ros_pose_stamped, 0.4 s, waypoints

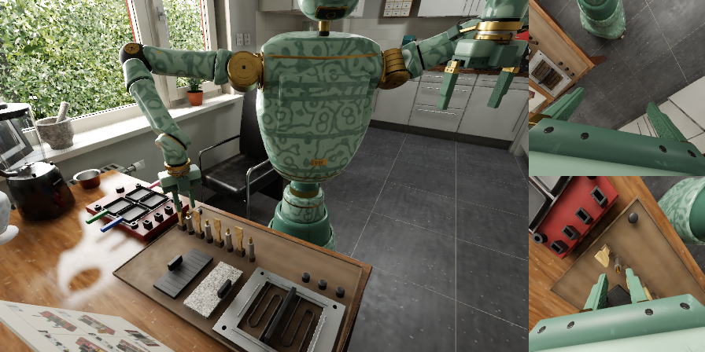R 244 -444 120, 0 0 -100, -41 91 0, 32. L 405 232 454, 0 0 -100, 0 100 0, 110. Base. Camera 925 -272 595, -87 9 -49, 11 99 0
right_pose: {position: {x: 0.2444, y: -0.4435, z: 0.1203}, orientation: {x: 0.208, y: -0.978, z: 0.000, w: 0.001}}
right_gripper: {position: 0.0323}
left_pose: {position: {x: 0.4045, y: 0.2322, z: 0.4537}, orientation: {x: 0.000, y: 1.000, z: -0.002, w: 0.001}}
left_gripper: {position: 0.1100}
base: {forward: 0.0000, left: 0.0000, turn_left: 0.000}

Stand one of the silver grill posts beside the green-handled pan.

right_pose: {position: {x: 0.2453, y: -0.4409, z: 0.0586}, orientation: {x: 0.210, y: -0.978, z: 0.000, w: 0.000}}
left_pose: {position: {x: 0.4042, y: 0.2322, z: 0.4538}, orientation: {x: 0.000, y: 1.000, z: -0.002, w: 0.001}}
